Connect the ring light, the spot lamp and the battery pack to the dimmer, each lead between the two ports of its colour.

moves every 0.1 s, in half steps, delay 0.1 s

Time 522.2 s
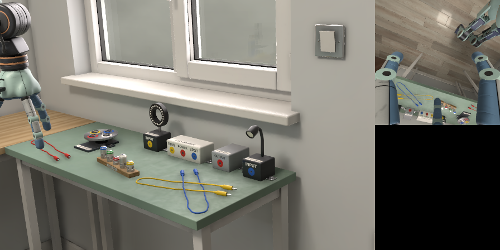C515 R400579544499600500440499580142t500418647i571541647m429541647e321486560

hold
B504499500
B515497500
B529495500
B542492500
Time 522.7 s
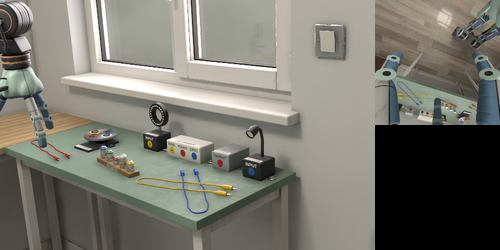C515 R405578546500600500440500580142t500418647i571541647m429541647e326486563

B551490500
B556490500
B557490500
B555490500
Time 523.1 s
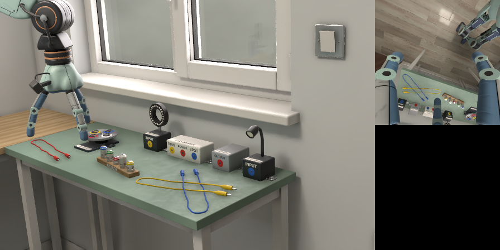C515 R427579557499600500440499580142t500418647i571541647m429541647e348486574

B548491501
B537493501
B524495500
B510498499
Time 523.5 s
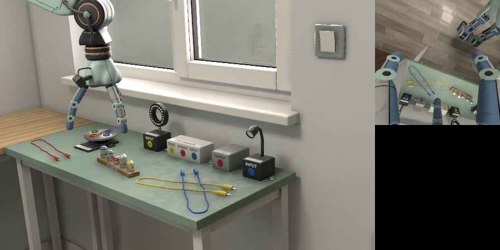C515 R443579565499600500440499580142t500418647i571541647m429541647e362486581

hold
hold
hold
hold
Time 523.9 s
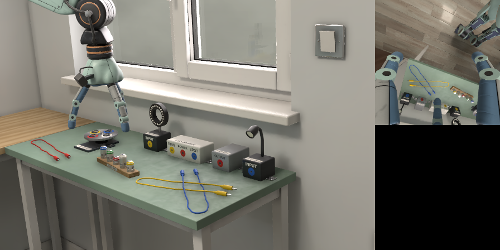C515 R443579565500600500440500580142t500418647i571541647m429541647e364486582

hold
hold
hold
hold
hold
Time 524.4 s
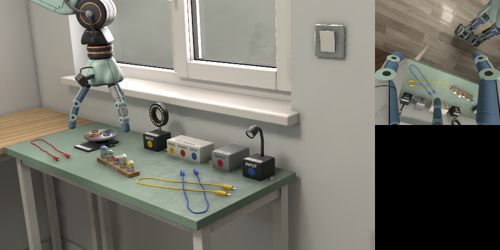C515 R443579565499600500440499580142t500418647i571541647m429541647e364486582

hold
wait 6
R520514517497496501500t500511500i491495500m509495500
R538530536496490501500t500512500i490494500m510494500
R558546553488484498500t500510499i491495499m509495499
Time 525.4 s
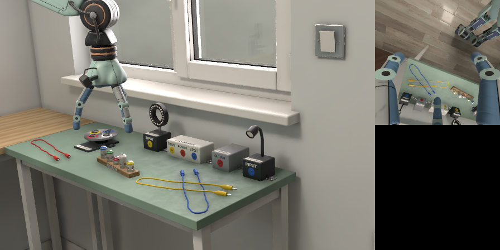C515 R446581568499600499439500579135t500425647i565538647m435538647e366487582

R568554563479482495500t500507499i491495499m509495499
R572556568476484490500t500506500i490494500m510494500
R572556568477484486500t500506500i489494500m511494500
R571556566479484482500t500506500i489494500m511494500
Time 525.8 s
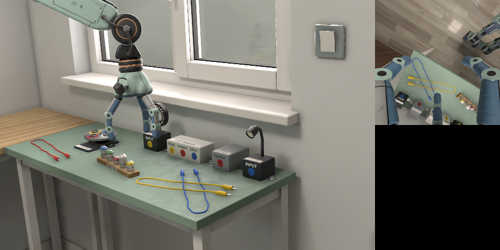C515 R463594582506598482429517568106t500436647i552530647m449530647e381496589

R573558567479484480500t500507500i490494500m510494500
R573558567482486479500t500508500i490494499m510494499
R573558567486486478500t500508500i490494495m510494495
R573556565489486475500t500509500i490494491m510494491
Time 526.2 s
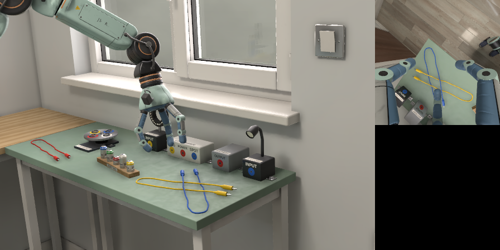C515 R480607596522593470425536556080t500445646i539522645m461522645e392507598

R572556562491486476500t500509500i488493488m512493488
R570558562494486475500t500511496i491495491m509495491
R573562558496486475500t500512492i496498495m504498495
R574568550498488476500t500512489i498499498m502499498
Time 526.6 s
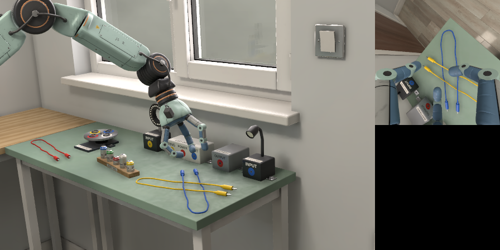C515 R494618608538587467427550547054t500457644i527516634m473516634e399516605

R568570536499492478500t500511491i498499499m502499499
R554560516t500511497i490494495m510494495
R534542494500500494500t500496504i499500500m501500500
R516522491t500497501i502501501m498501501
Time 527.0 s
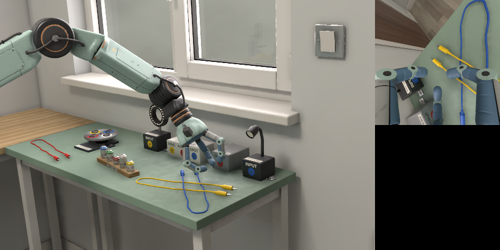C515 R508632614549581468431559543037t500470637i521512630m479512630e408535610

R506506496t500500496
Rt500506495i495497497m505497497
R500500500t500514493i483490490m517490490
Rt500502499i497498501m503498501
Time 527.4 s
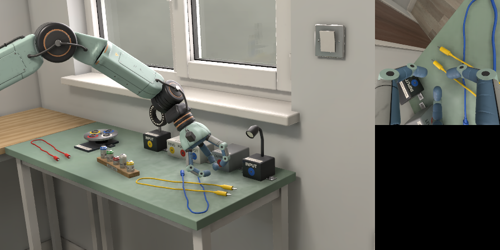C515 R509633613550581468432559543036t500472633i521512630m479512630e409536609

R501504498t500504501i500500504m500500504
R503506497i501501506m499501506
R505512497502498501500t500504501i498499502m502499502
R508518496t500505499i496498500m504498500
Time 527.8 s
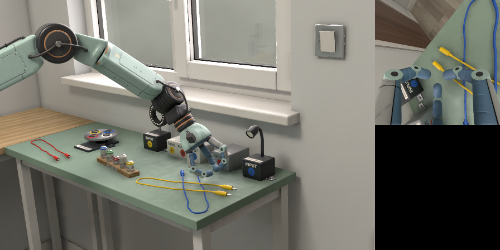C515 R509634613550581468432559543025t500478633i517510633m483510633e409536609

R508522494501498503500t500506500i495497500m505497500
R508524494t500505500
R510522495t500504500i496497500m504497500
R511520493502498501500t500504500i495497500m505497500
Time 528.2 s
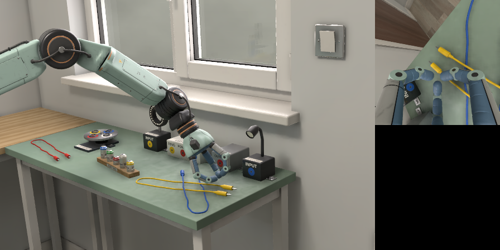C515 R511639612549582470430558543014t500484633i512507633m488507633e411540609

R508520494t500504500i495497500m505497500
R506518496t500505500i495497500m505497500
R503516499t500505500i495497500m505497500
R500512500t500505500
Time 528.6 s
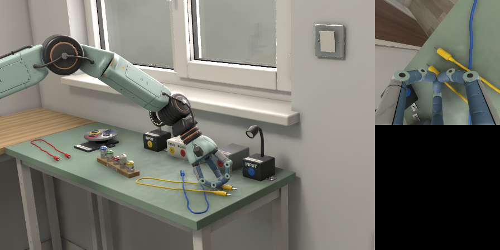C515 R513643611549582471430557543002t500489633i507504633m493504633e413544608

R500510500t500505500
R500510500t500502498i496499497m505499497
Rt500506495i491496493m509496493
R502504501t500507495i489495492m511495492
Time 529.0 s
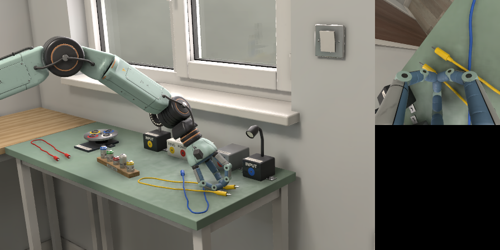C515 R513645611549582471430557543000t500491633i507503634m494503634e413545608

Rt500504497i492497495m508497495
Ri492497495m508497495
hold
hold
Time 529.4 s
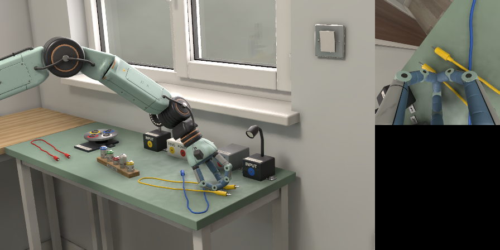C515 R513645611549582471430557543000t500492633i506502634m494502634e413545608

Rt500502498i494498496m506498496
Rt500494500i503503498m497503498
Rt500485501i513509499m487509499
Rt500484501i516510500m484510500
Rt500489500i516511501m485510501
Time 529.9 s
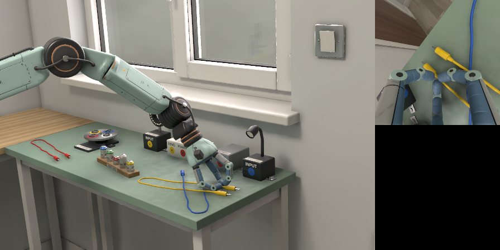C515 R513645611549582471430557543015t500482633i512506631m488506632e413545608

Rt500495499i513509501m488508500
Ri510508501m491507500
hold
Ri505506502
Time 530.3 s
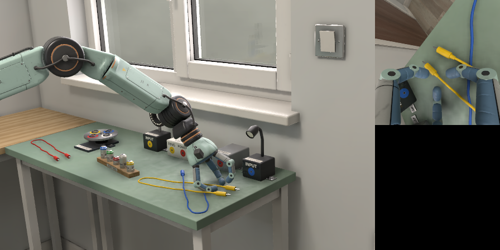C515 R513644611549582471430557543039t500474633i524512631m475513631e413545608

Rm497504502
Ri503505503m498503503
Rm499503503
R498504499i502505504
R498500499i501505504m500503503
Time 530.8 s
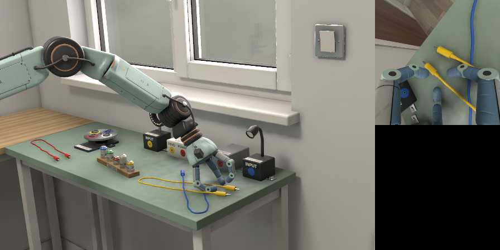C515 R513644611549582471430557543040t500474633i525513631m475514631e413545608

R498494499498500499500
R496486501i501504503m501502502
R492482506499500497500i500502501m502500500
R489484509i498498499m503497499
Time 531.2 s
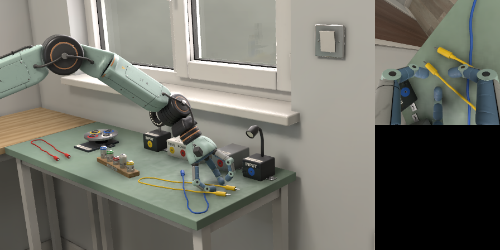C515 R512642611549582470430557542043t500474633i526517635m474517634e412543608

R487488508i497496498m502497498
R490490505
R492494504498500499500
Ri499499499
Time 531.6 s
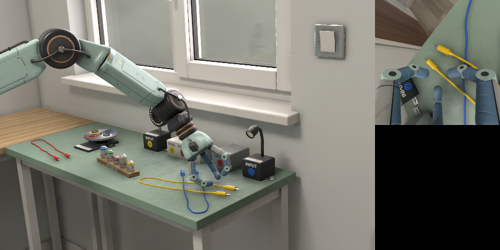C515 R510639612550581470431558542038t500474633i523514633m477514633e410539609

R499498502
hold
hold
R505504497t500504500i496497500m504497500
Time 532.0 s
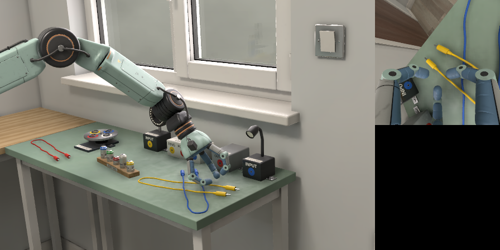C515 R509639613550581469431559542037t500474633i523514633m477514632e410539609

R511508493
R516512491502502501500t500504500i496497500m504497500
R518514489t500503500i496497500m504498500
R519512487t500503500i496497500m504498500
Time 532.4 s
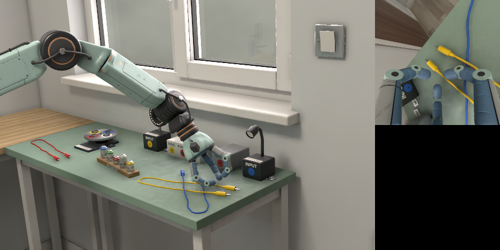C515 R512640612550581470431558543029t500478633i519511633m481511633e411541609

R516512489t500503500i496498500m504498500
R510512495t500504500i495498500m504498500
R503512499t500504500i495498500m504498500
R500512500t500504500i496497500m504498500
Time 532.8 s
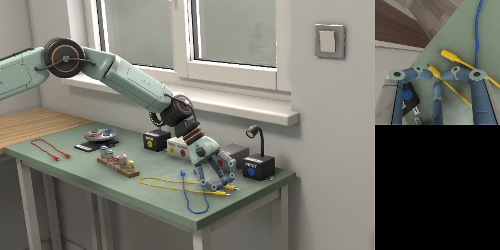C515 R515643609550581470431558543019t500482633i514508633m485509633e413546608

R500508500t500504500i496497500m504497500
Rt500504500i496498500m504498500
Rt500505500i495498500m505498500
Rt500499500i499500500m505498500
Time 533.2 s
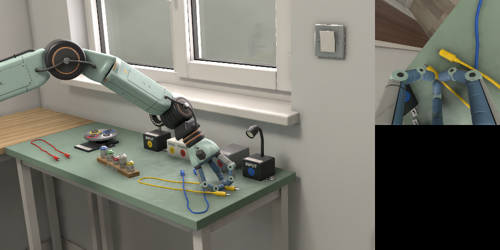C515 R515644609550581470431558543009t500486633i510505633m490505633e414547608

Rt500500499i498499498m501500499
Rt500504497i493497495m506497495
Ri492497495m506497495
Rt500505498i492496495m507497495
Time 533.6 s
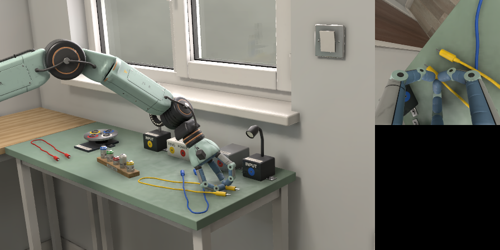C515 R515644609550581470431558543006t500487632i509504633m491505633e414547608

R502496501t500504499i491496494m508496494
R501488503
R498474506t500503499i490496493m510496493
R497462514499498497500
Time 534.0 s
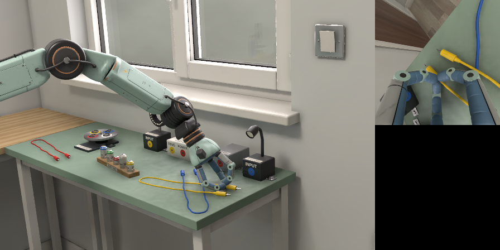C515 R515643610550581470431558543002t500492630i508503633m491503633e413545608

R494454538497492495500t500504498i488495491m511496492
R489450564498484493500m512495492
R483450583495476490500t500505498i487495491m513495491
R479454594489470488500t500505497i486494489m513494490
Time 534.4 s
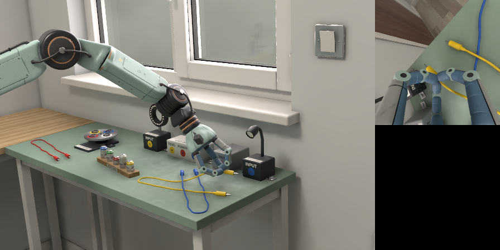C515 R514632620556578473430562535002t500492630i509503633m491503633e408537612

R469464599489466488500
R458474600491464490500i486494489m514494490
R448482599490464492500t500505497
R439492593489464494500
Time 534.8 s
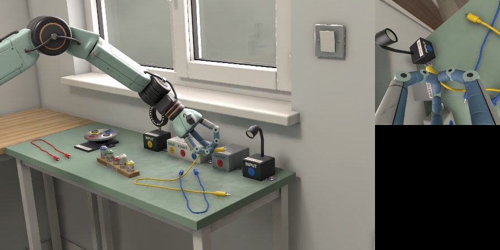C515 R506625642568572483429570511001t500493630i509503633m491503633e400529620

R432500589489462496500
R428504583490462499500
R419508576491462501500
R415512571491462503500
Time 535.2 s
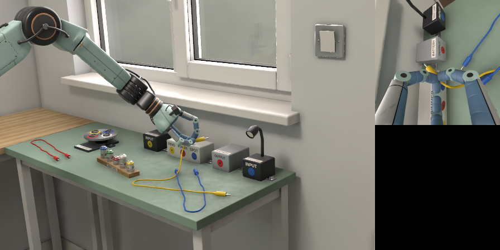C515 R491625662572569498432571485001t500493630i509503633m491503633e392523626

R411518563491462503500
R408522560491462503500
R408524560492462506500
R410524560492462506500
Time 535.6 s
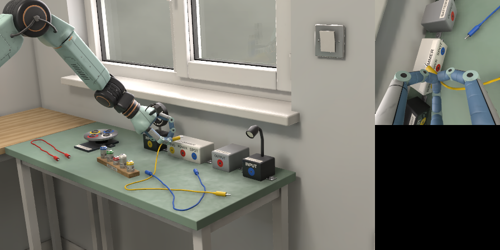C515 R474628675570570511437569464001t500493630i509503633m491503633e387520629

R411524563494460504500
R416522562494464504500
R426524557496470505500
R444528549499480504500
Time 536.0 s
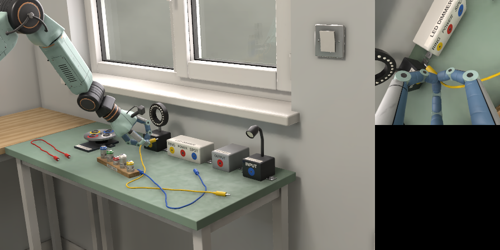C515 R452634691561574528449564442001t500493630i509503633m491503633e380519634

R470528532499488504500
R493524515
R502514507
hold
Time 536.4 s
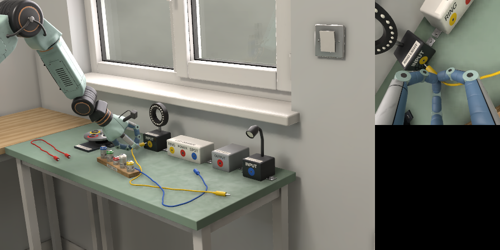C515 R447639697557576532453562437001t500493630i509503633m491503633e380521637

R500500500
hold
Rt500507496i484493487m515493487
R504500499500502500500t500508495i482492485m517492486
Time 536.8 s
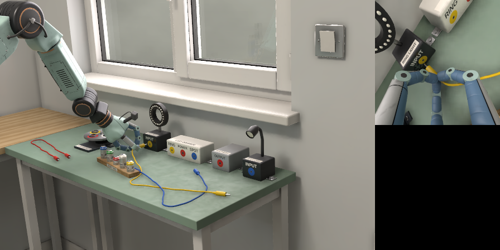C515 R447640698557576532453562437001t500493630i509503633m491503633e380522637

R508500501500504500500m517492485
R508500503t500509494m518492485
R507500504497502501500i481492484
R507500504
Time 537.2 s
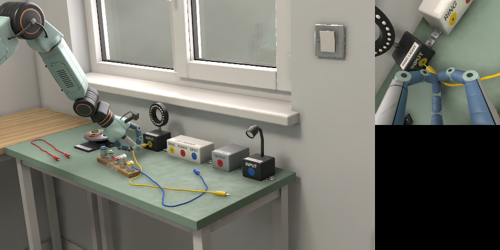C515 R448640698558576531452562438001t500493630i509503634m491503633e381523637

R506498506
R506498506i481491484
R504500506
R506500506
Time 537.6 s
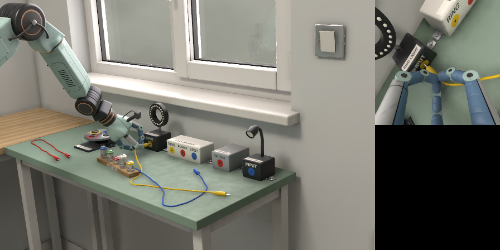C515 R449640699557576530451561438001t500493630i509503634m491503633e381523638

R509500510
R511500510
R515500513
R516500516
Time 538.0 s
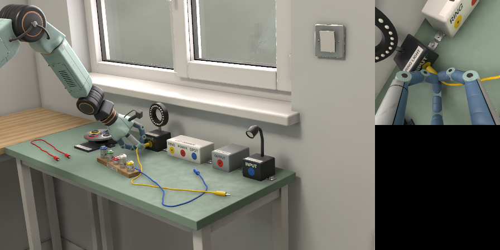C515 R451640700557577530451561438000t500494630i508503634m492504634e382525638

R520498517
R518500515503500499500
R511500510
R505500504t500507495m518489485
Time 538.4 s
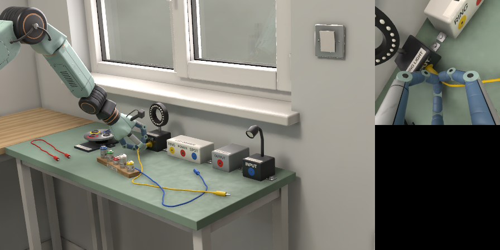C515 R452640702557576530451561438000t500495630i509505634m492505633e382526639

R499500497
R496500494
R496500492
Ri480490483
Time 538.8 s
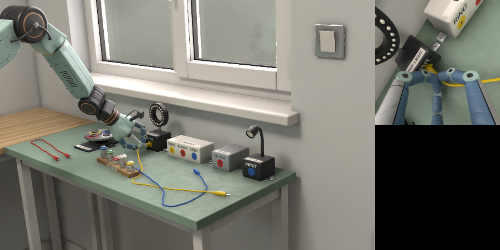C515 R452640701558576530451562438000t500494631i508503634m492504634e382525638

Rm519491484
Rt500509493
hold
Rt500509493
R497498497t500503496i488495488m511495488
Rt500491500i503504495m497504495
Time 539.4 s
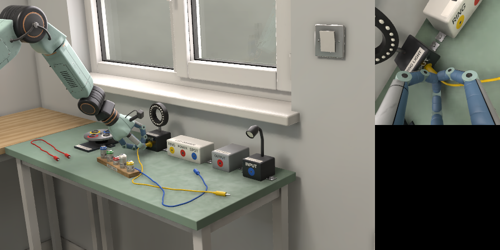C515 R451640701558576530451562438000t500493631i508502635m492503634e382525638

Rt500482502i513510498m487510498
Rt500482503i515512500m485511500
Ri512508502
R500502500m495503501
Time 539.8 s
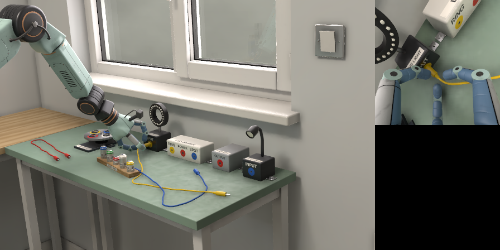C515 R451639700558576530451562438031t500476633i520511632m480512632e381525638

Ri501501500
hold
hold
hold
R494494494
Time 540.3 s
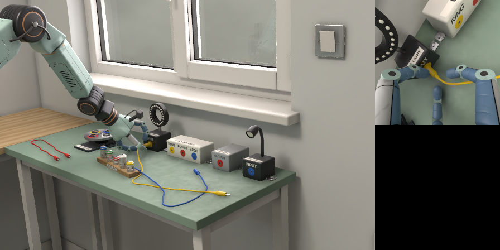C515 R451640701558576530451562438037t500473633i523513633m477513633e381525638

R490488486
R497478472500504500500
R513470456500510500500
R534478431499520502500
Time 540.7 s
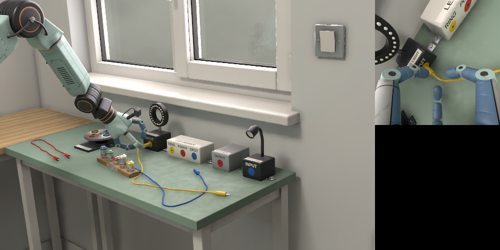C515 R450636696558576529450562440037t500473633i523513633m477513633e380521636

R553494412500530506500
R559500406500536506500
R560500404501538504500
R560500404503538505500
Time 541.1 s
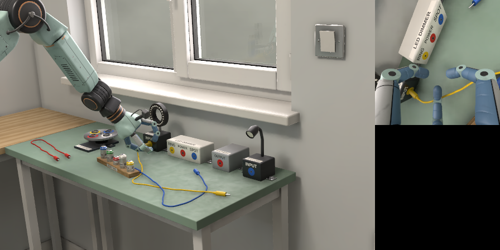C515 R461634676561578516435560453037t500473633i523513633m477513633e384518629

R560502404503538503500
R560502402503540503500
R560500402504540501500
R557498405506540502500
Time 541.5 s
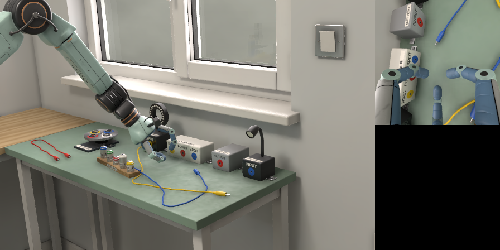C515 R474634654561579500423559476037t500473633i523513633m477513633e390518623

R560500402506540502500
R560502404506538500500
R560502404509540499500
R558500403509540499500
